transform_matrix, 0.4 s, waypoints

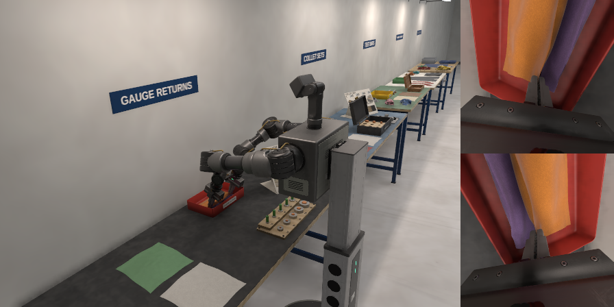R 648 -123 43, 38 1 -93, 93 4 38, 2. L 644 74 42, 38 1 -93, -92 -3 -38, 2. Base. Camera -554 1341 985, 59 -73 -34, -79 -61 -5
right matrix: -0.040 0.925 0.377 0.648 0.999 0.038 0.013 -0.123 -0.003 0.377 -0.926 0.043; gripper: 0.002
left matrix: 0.032 -0.925 0.379 0.644 -0.999 -0.030 0.011 0.074 0.001 -0.379 -0.925 0.042; gripper: 0.002
base: 0.000 0.000 0.000

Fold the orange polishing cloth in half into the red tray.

right matrix: -0.039 0.928 0.370 0.644 0.999 0.038 0.011 -0.124 -0.004 0.370 -0.929 0.037; gripper: 0.003
left matrix: 0.032 -0.925 0.378 0.639 -0.999 -0.030 0.011 0.073 0.001 -0.378 -0.926 0.038; gripper: 0.003
